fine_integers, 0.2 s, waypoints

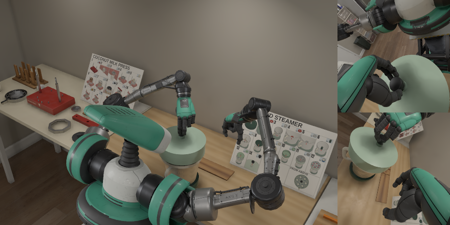R 476 -194 312, -1 -1 -100, 27 96 -1, 35, tips 15 12 125, 15 81 126, 6 44 74, -10 40 66, -21 39 60. L 421 18 299, 0 -1 -100, 76 65 -1, 28, tips 15 -25 124, 24 -68 125, 6 -68 125, -10 -40 63, -21 -39 57. Base. Camera -665 -751 1234, 67 51 -54, 60 -80 -2
47616,-19352,31239,-4308,-31077,179,3496,1457,1211,12461,1508,8059,12570,638,4355,7379,-1002,3986,6593,-2124,3868,6002,42052,1754,29910,-13105,-28532,105,2772,1493,-2523,12404,2394,-6750,12525,636,-6839,12517,-1002,-3994,6332,-2112,-3925,5698,0,0,0

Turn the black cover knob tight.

47585,-19407,31304,-4244,-31073,51,3577,1475,1166,12458,1510,8076,12571,639,4351,7308,-1006,3996,6607,-2173,3957,5935,41937,1597,29859,-13160,-28526,36,1272,1597,-3833,12021,2288,-5967,12334,612,-6045,12229,-1004,-3997,6063,-2017,-4025,5526,-67,-2,-2
